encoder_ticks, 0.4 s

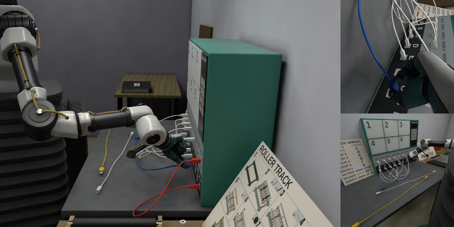R joints 2 44 90 75 -47 -95, 502 -438 888, 61 -24 -76, 37 93 0, 4, tips 15 34 124, 15 62 126, 7 45 62, -10 43 56, -22 42 51. Torso joints 432. Base. Camera 20 -1397 1386, 39 88 -28, 92 -40 2
2076,2554,3068,2898,1514,972,4,15,34,124,15,62,126,7,45,62,-10,43,56,-22,42,51,432,0,0,2048

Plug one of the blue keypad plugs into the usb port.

2091,2526,3030,2898,1512,930,0,16,45,121,17,50,123,7,45,62,-10,43,55,-22,42,51,432,0,0,2048
